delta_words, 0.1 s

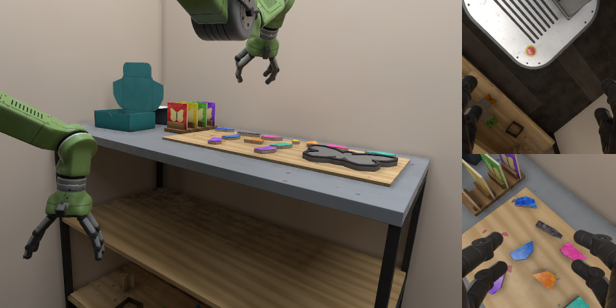R 71 -25 1036, -14 76 63, 98 1 21, 75, tips 18 -46 147, 18 45 146, -18 45 146, -18 -45 146. L -365 405 670, -8 99 -11, -97 -10 -20, 126, tips 18 74 147, 18 -74 147, -18 -74 147, -18 74 147. Base. Camera 1058, 1 22 98, 100 -5 0

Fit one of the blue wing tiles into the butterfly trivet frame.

R left 2 down 1 away 3 tipaway 0 open 1t500500500i500500500m500500500 L left 1 down 1 away 2 tipaway 0t500500500i500500500m500500500r500500500 B516530495
